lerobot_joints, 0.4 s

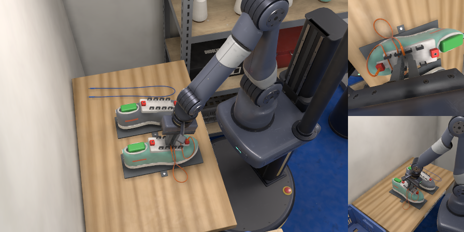R joints 1 16 122 -10 26 -66, 400 -21 121, 28 -8 -96, 92 -27 29, 12. Torso joints 540. Base. Camera 706 562 1239, -27 -49 -83, -88 48 0
{"j1.pos": 0.6, "j2.pos": 16.3, "j3.pos": 121.6, "j4.pos": -10.3, "j5.pos": 26.1, "j6.pos": -65.5, "grip.pos": 11, "t1.pos": 540.4, "forward.pos": 0.0, "left.pos": 0.0, "turn_left.pos": 0.0}

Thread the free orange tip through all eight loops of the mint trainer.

{"j1.pos": -3.5, "j2.pos": 13.4, "j3.pos": 120.3, "j4.pos": -11.2, "j5.pos": 30.6, "j6.pos": -61.2, "grip.pos": 11, "t1.pos": 540.4, "forward.pos": 0.0, "left.pos": 0.0, "turn_left.pos": 0.0}
